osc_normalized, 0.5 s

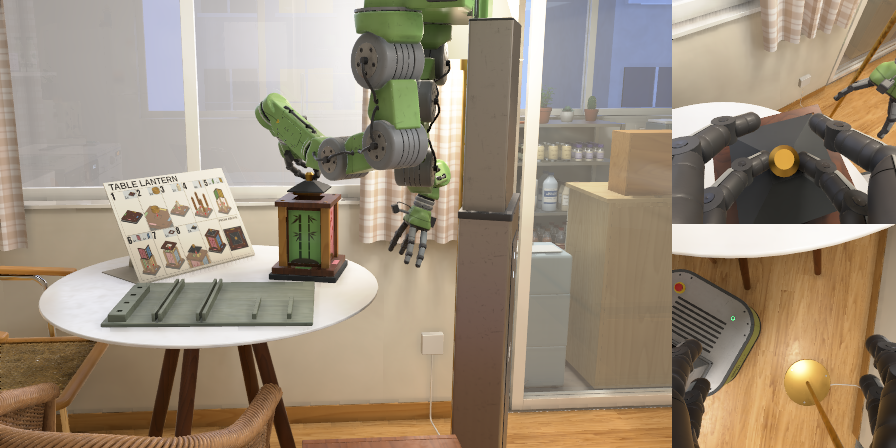R 158 -363 767, 30 18 -94, 52 -86 0, 126, tips 18 -74 147, 18 74 147, -18 74 147, -18 -74 147. L 402 -234 1027, -13 -72 -68, -98 18 0, 38, tips 19 27 147, 18 -27 146, -18 -16 147, -18 17 148. Base. Camera -265 1619 1295, 30 -93 -21, -95 -30 0

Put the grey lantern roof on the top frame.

[0.000, 0.000, 0.000, 0.000, 0.000, 0.000, -1.00, 0.000, 0.000, 0.000, 0.000, 0.000, 0.000, 0.000, 0.000, 0.000, 0.000, 0.000, 0.000, 0.006, 0.007, -0.061, 0.014, 0.006, 0.000, 0.40, 0.000, 0.000, 0.000, 0.000, 0.000, 0.000, 0.000, 0.000, 0.000, 0.000, 0.000, 0.000, 0.000, 0.000, 0.000]
